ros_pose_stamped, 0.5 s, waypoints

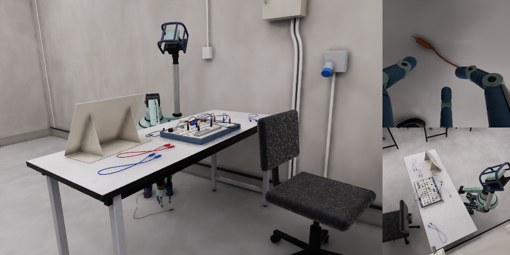R 336 36 72, -13 3 -99, 32 -95 -7, 57, tips 0 -59 146, 22 12 146, -21 13 147. Base. Camera 2370 63 1174, -97 11 -23, 12 99 -3
pose: {position: {x: 0.3356, y: 0.0358, z: 0.0721}, orientation: {x: -0.984, y: -0.163, z: 0.060, w: 0.027}}
gripper: {position: 0.0568}
thumb: {thumb_x: 0.0000, thumb_y: -0.0593, thumb_z: 0.1463}
index: {index_x: 0.0217, index_y: 0.0124, index_z: 0.1464}
middle: {middle_x: -0.0214, middle_y: 0.0127, middle_z: 0.1467}
base: {forward: 0.0000, left: 0.0000, turn_left: 0.000}

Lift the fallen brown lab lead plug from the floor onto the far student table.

pose: {position: {x: 0.3333, y: 0.0632, z: 0.0640}, orientation: {x: -0.986, y: -0.156, z: 0.054, w: 0.035}}
gripper: {position: 0.0566}
thumb: {thumb_x: 0.0000, thumb_y: -0.0592, thumb_z: 0.1471}
index: {index_x: 0.0215, index_y: 0.0122, index_z: 0.1463}
middle: {middle_x: -0.0211, middle_y: 0.0126, middle_z: 0.1466}
base: {forward: 0.0001, left: 0.0000, turn_left: 0.000}
